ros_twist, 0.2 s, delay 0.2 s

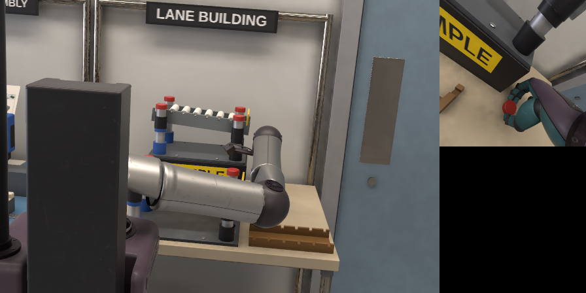R 638 -338 876, 0 -1 -100, 100 -6 0, 29, tips 15 23 124, 24 67 125, 6 66 125, -10 40 65, -21 39 59. Camera -931 -210 1408, 97 -1 -23, 1 -100 7

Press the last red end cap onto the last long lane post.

twist: {linear: {x: 0.000, y: -0.001, z: 0.147}, angular: {x: 0.00, y: 0.00, z: 0.00}}
gripper: {position: 0.013}
thumb: {thumb_x: 0.000, thumb_y: 0.000, thumb_z: 0.000}
index: {index_x: 0.000, index_y: 0.000, index_z: 0.000}
middle: {middle_x: 0.000, middle_y: 0.000, middle_z: 0.000}
ring: {ring_x: 0.000, ring_y: 0.000, ring_z: -0.006}
little: {little_x: -0.001, little_y: 0.000, little_z: -0.006}
